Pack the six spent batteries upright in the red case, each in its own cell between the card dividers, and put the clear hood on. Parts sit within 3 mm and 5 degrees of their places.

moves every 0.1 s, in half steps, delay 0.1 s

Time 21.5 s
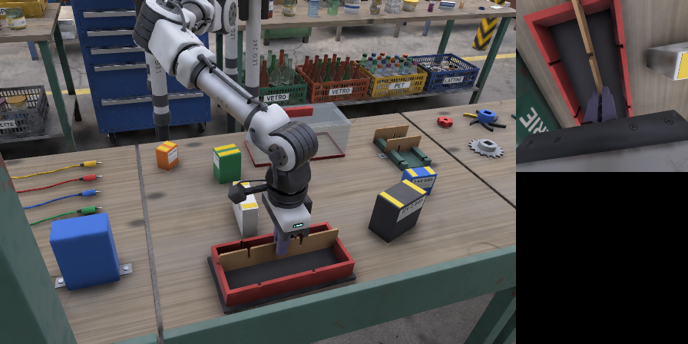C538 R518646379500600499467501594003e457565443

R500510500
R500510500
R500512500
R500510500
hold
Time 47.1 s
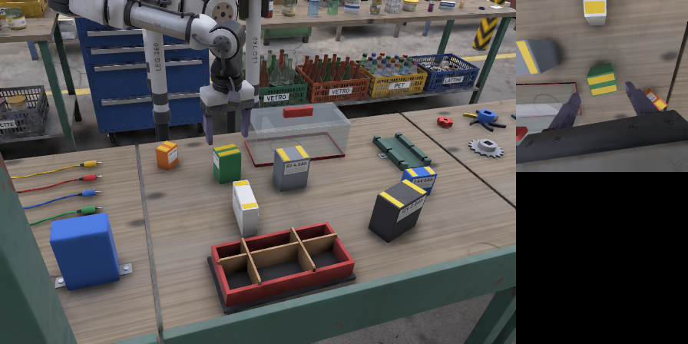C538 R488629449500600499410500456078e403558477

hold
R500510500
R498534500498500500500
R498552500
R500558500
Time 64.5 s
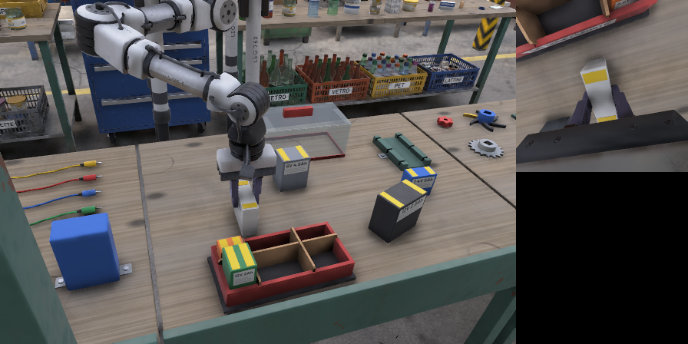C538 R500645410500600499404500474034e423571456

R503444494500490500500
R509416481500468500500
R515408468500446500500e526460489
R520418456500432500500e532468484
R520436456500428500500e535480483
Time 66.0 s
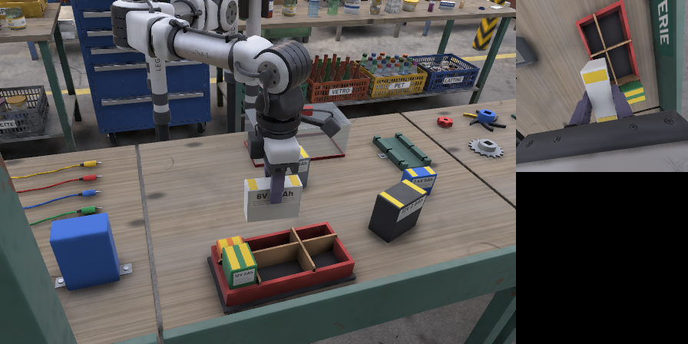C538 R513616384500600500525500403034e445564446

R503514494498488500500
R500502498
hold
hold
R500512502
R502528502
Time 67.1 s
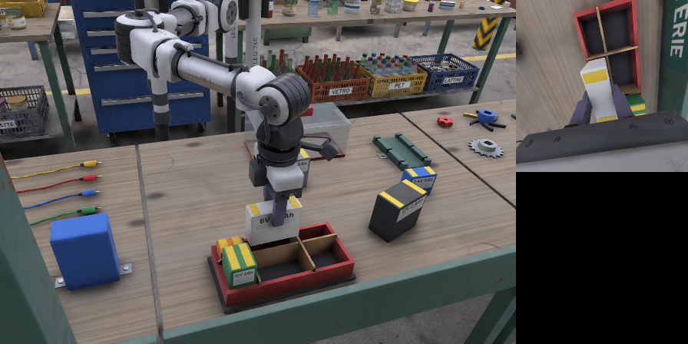C538 R514629383500600500533499405034e446571444

R500538500e502512498
R500536500
R500536502
R500524500
R500520502
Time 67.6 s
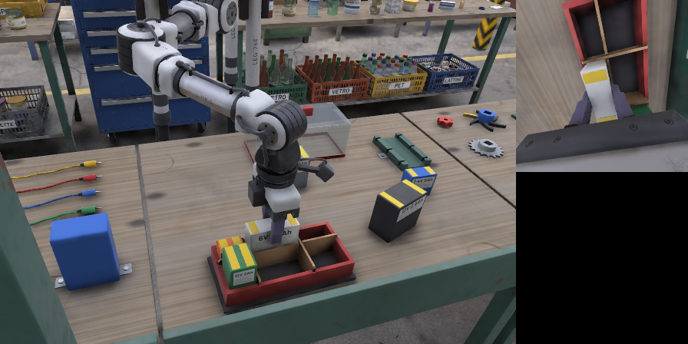C538 R514639383500600499533499405034e446576444

R500508500
hold
hold
R500502500500500500512
hold
hold
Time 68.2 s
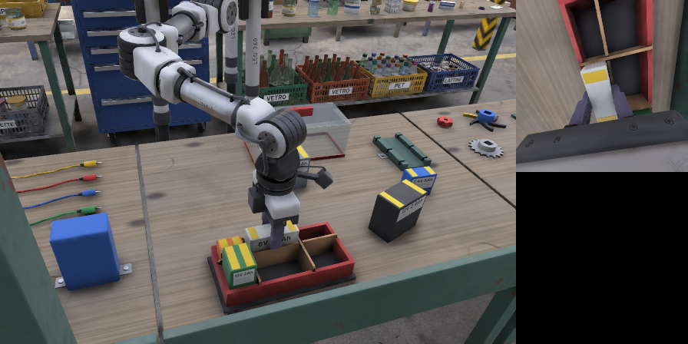C538 R514642383500600499533499405034e447578444

hold
hold
hold
R500486502
R500462502
R519444511500500500510
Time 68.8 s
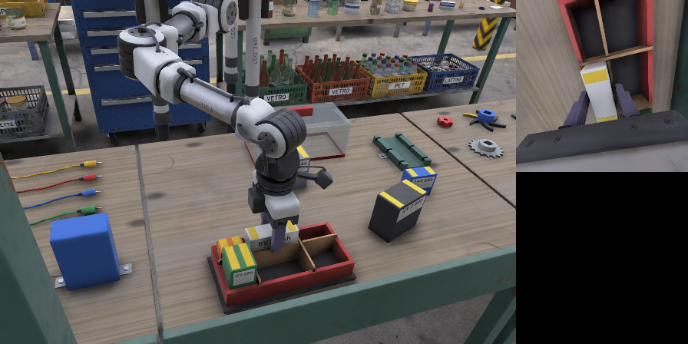C538 R514642383500600500533500405046e446578444

R548438529e517464496
R580446550500502500500e531464492
R599458560e544472490
R610472568502502500500e558484488
R612478568502502500500e564486489
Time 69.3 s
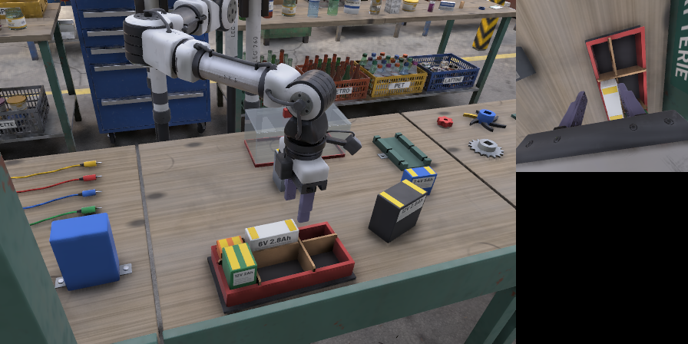C538 R527629392500600499532499405056e452570443

R613484570500504500500e570490490
R613488572e578492491
R613492572500502500500e584496494
R613496570500502500500e587498498
R614500568500504500500e592500503
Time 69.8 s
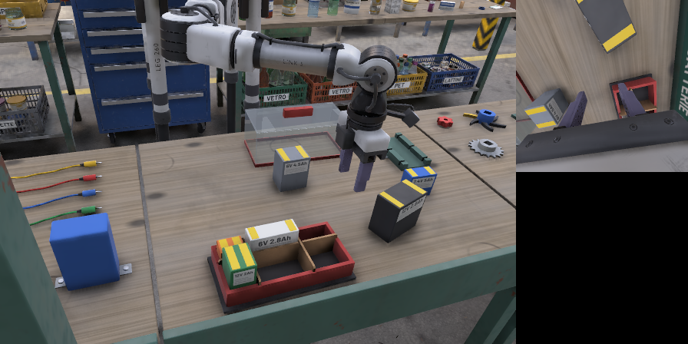C538 R556624410500600499529499404056e471567440

R613504570e598502508
R613506570500502498500e601504512
R613510570500502498500e598504520
R610518568
R602524563500502500500
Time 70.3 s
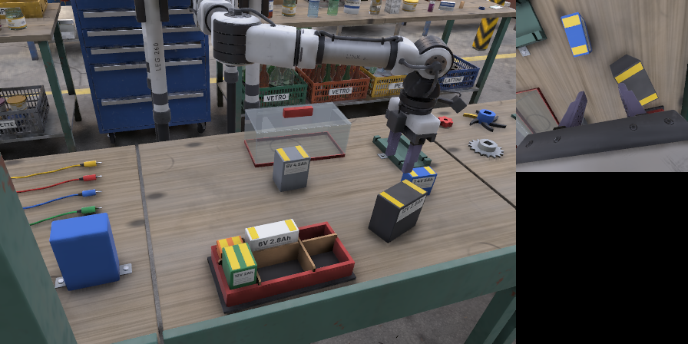C538 R586625429500600500527500404056e496568443

R582528552500502500500
R554532534
R528526516e523506511
R511514506e507500505
hold
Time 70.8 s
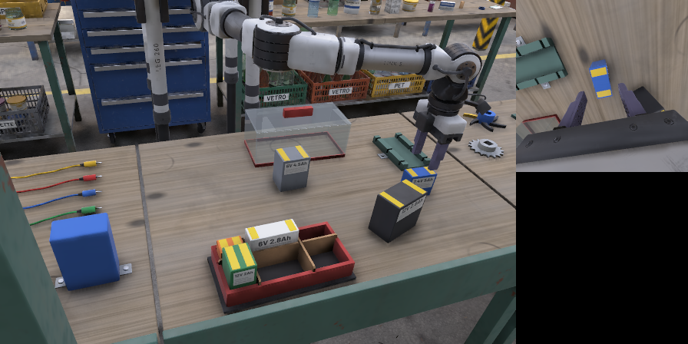C538 R604632440500600500526500403056e514572449

hold
hold
R498500500
hold
hold
hold
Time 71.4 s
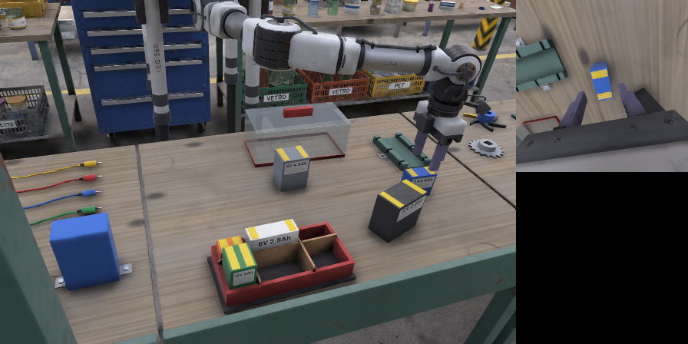C538 R604633440501600500526500403056e514572449

R498518500500502500500
R498536500
R500546500
R500542500
R500532500
R500524500500500500460
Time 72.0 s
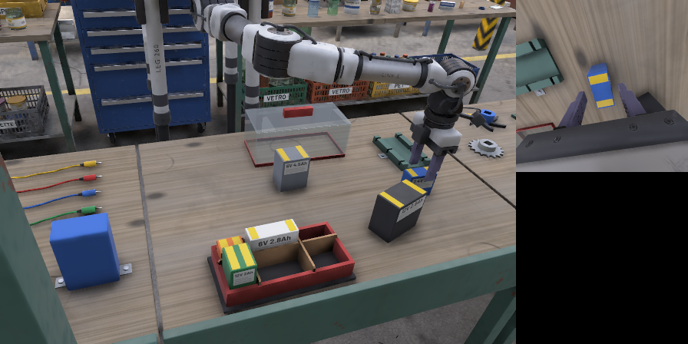C538 R604641440500600500525500403056e514577449

R500514500498500500460
R500508500498500500460
R500502500
R500500500502500500460
hold
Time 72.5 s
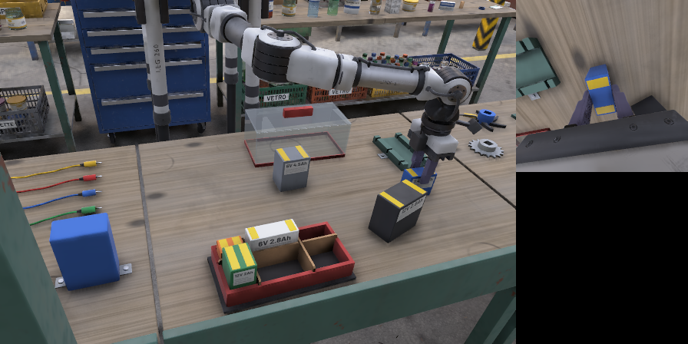C538 R604644440501600499525499403033e514579449

hold
hold
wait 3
R502500500
hold
hold
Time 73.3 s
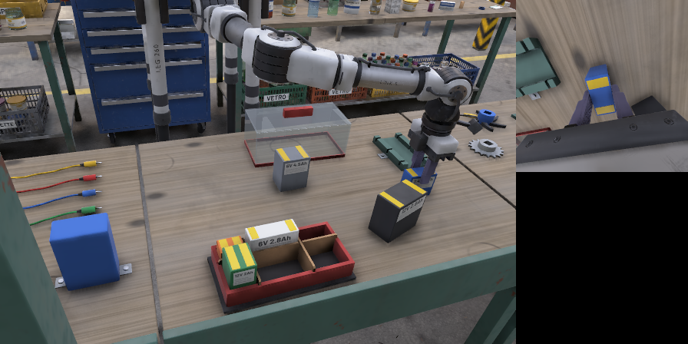C538 R604644440500600500525500403033e514579449

hold
R500470500
R500438500e496464499
R493398495e490438499
R480376485
R452380465500498500500
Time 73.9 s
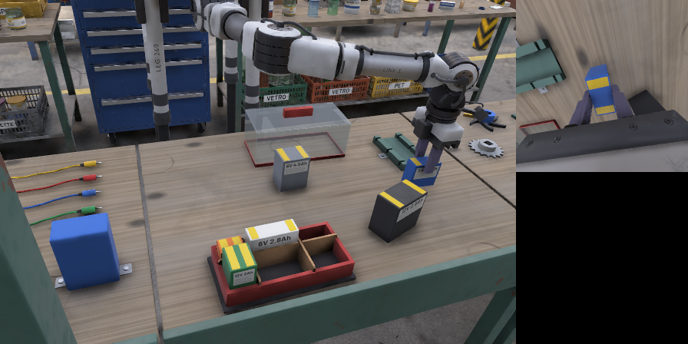C538 R604633440500600500525500403033e513572449

R427400447
R405430432500496500500e415462476
R393450424e408470477
R388470420500496500500e404482480
R386484419500496500500e403494484
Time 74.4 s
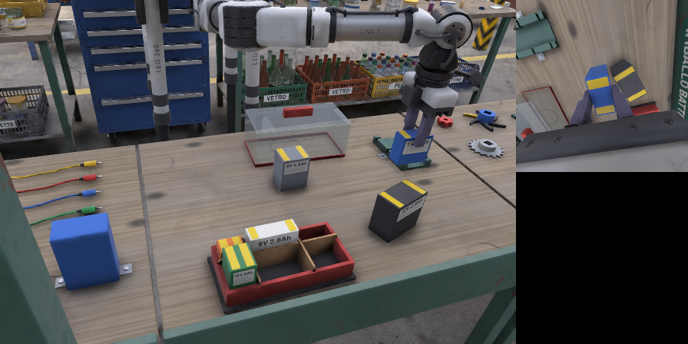C538 R582610424501600499527499404033e491560443

R386496419500496502500e411500489
R386502419500496502500e414504494
R386512419e420508497
R388520420500498500500e423514499
R393534424500496500500e433518501
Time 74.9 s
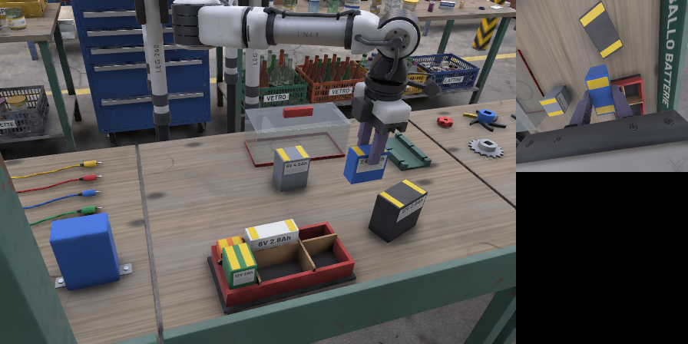C538 R552610403500600499531499405033e469562441

R406542434
R436544455
R467542475
R489526492
hold
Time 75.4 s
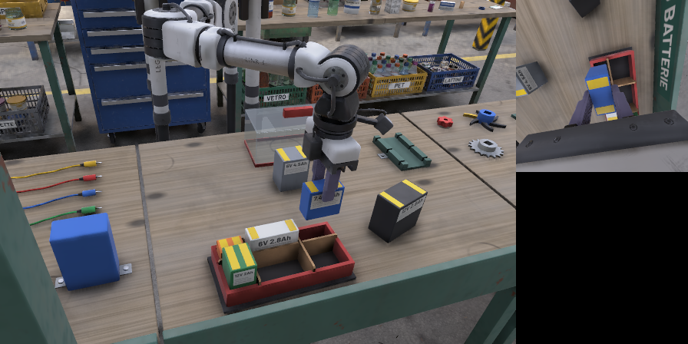C538 R535621391500600500532500405033e460568442

hold
hold
hold
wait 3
R500512498
R500526498
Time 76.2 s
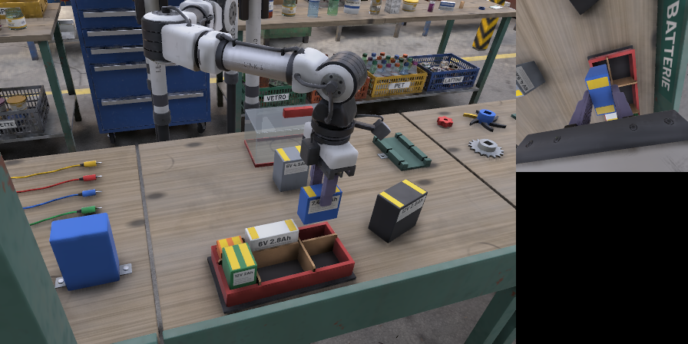C538 R535621391500600499532499405033e460568442

R500536500
R500538500e500514498
R498538500
R498536500
R500536502
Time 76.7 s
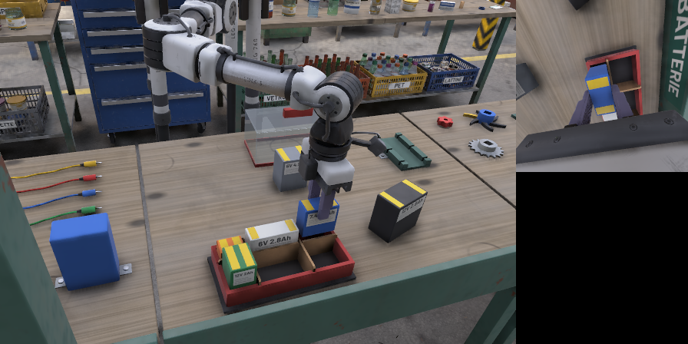C538 R535630390500600499532500405033e460572441

R500536502
R500536500
R500534500
R500526500
R500518500e502504498
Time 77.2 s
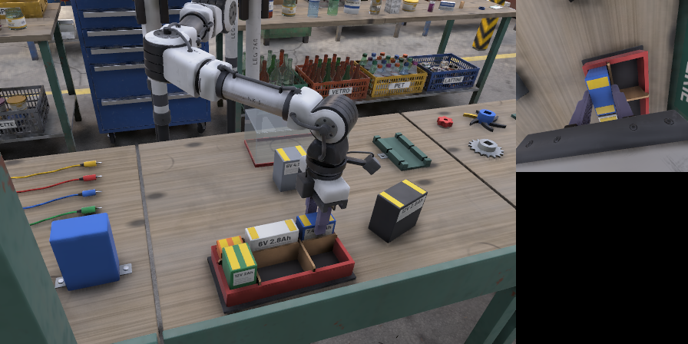C538 R535641390500600500532500405033e460578441

Re500498500
hold
R500500500
hold
R500502500500498500512
hold
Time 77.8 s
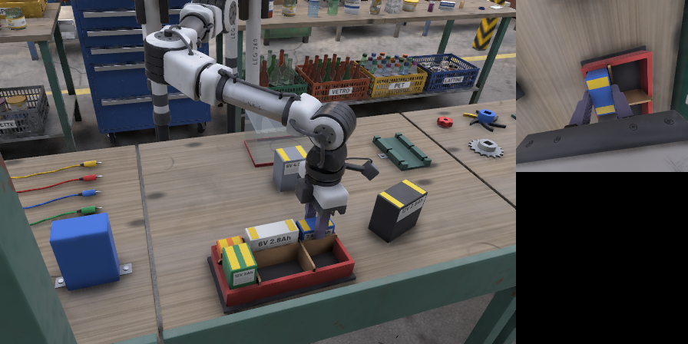C538 R535642390500600499532499405033e460578441

hold
hold
hold
hold
R500496500
R500474502
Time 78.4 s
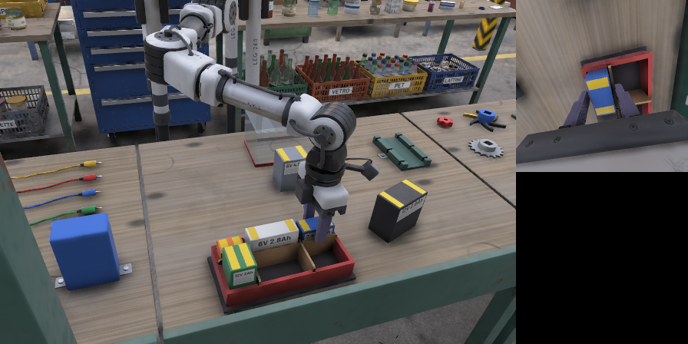C538 R535643390500600499533499406045e460578441

R499448508500500500532
R494432542e475460505
R489432579e450454513
R484442611
R482456627
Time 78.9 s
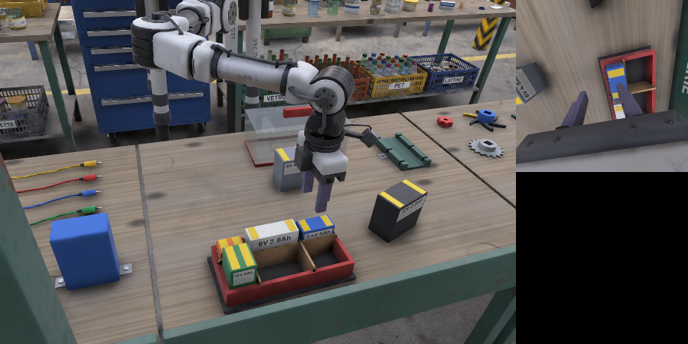C538 R533629401500600499533499406058e454571442

R481470635e438480522
R481482637e449480521
R481494635e459486518
R484504625e470496514
R487516591e479502509
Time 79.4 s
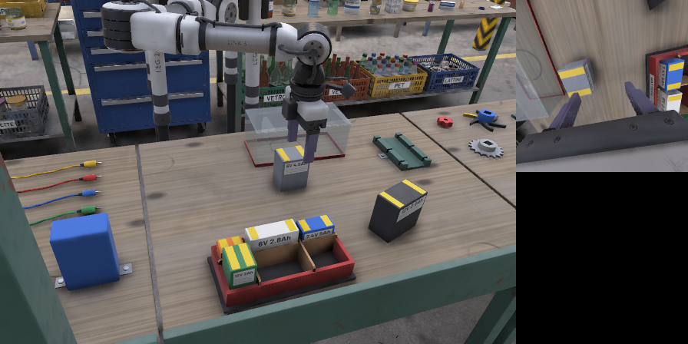C538 R529623435500600498533498406077e440566447

R492524557
R496518528
hold
hold
hold
hold
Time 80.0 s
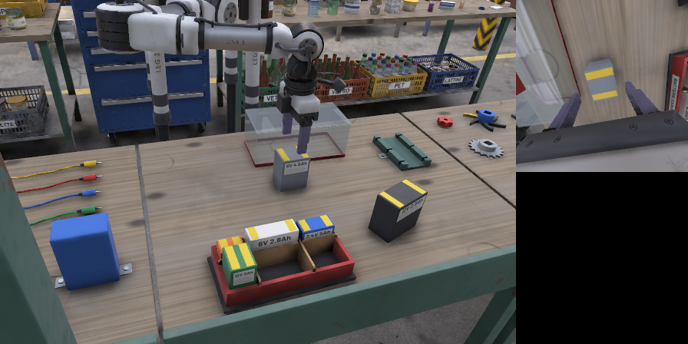C538 R527627445500600499533499406077e436567449

hold
R500502498
hold
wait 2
R500520502
R500540502
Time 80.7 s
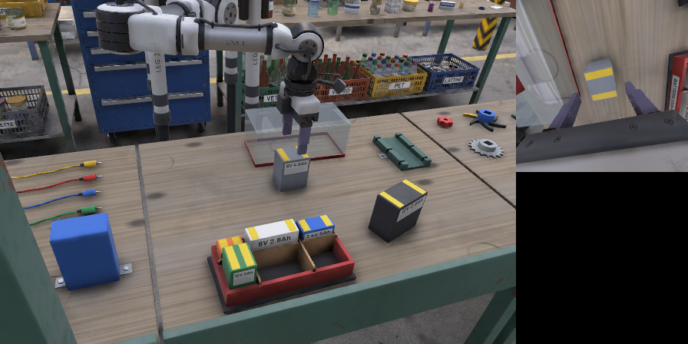C538 R527627445500600499533499406077e437567449

R500548502
R500544500
R500536500
R500526500500500500460
R500516500500500500460
